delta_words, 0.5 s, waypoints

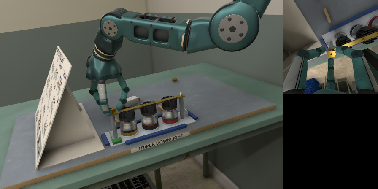R -124 281 653, 0 100 0, 83 0 -56, 33, tips 0 -25 153, 22 13 153, -22 12 153. Base. Camera 1219, -4 36 93, 99 11 0

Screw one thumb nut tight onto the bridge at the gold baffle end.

R right 2 down 1 away 1 tipaway 0 open 1i500500500m500500500 B500500500
